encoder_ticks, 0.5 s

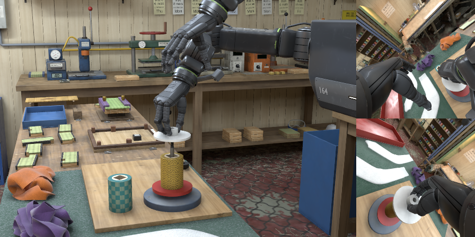R joints 96 42 -98 112 63 -60 54, 535 -85 194, 0 0 -100, 91 41 0, 20, tips 13 22 104, 20 54 106, 5 55 105, -9 35 47, -18 35 43. L joints 132 15 -113 98 92 -68 82, 522 -14 351, 0 0 -100, -100 0 0, 81, tips 13 10 103, 18 -89 104, 3 -90 105, -11 -90 102, -24 -88 86. Torso joints 718. Base. Camera 852 909 459, -31 -92 -22, -95 32 0
3140,2529,929,3317,2762,1370,2666,20,13,22,104,20,54,106,5,55,105,-9,35,47,-18,35,43,3554,2215,765,3161,3100,1272,2976,81,13,10,103,18,-89,104,3,-90,105,-11,-90,102,-24,-88,86,718,0,0,2048

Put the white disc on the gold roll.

3100,2530,920,3311,2720,1401,2681,5,14,39,99,19,44,103,4,47,102,-9,35,48,-18,35,42,3554,2215,765,3161,3100,1272,2976,81,13,10,103,18,-89,104,3,-90,105,-11,-90,102,-24,-88,86,718,0,0,2048
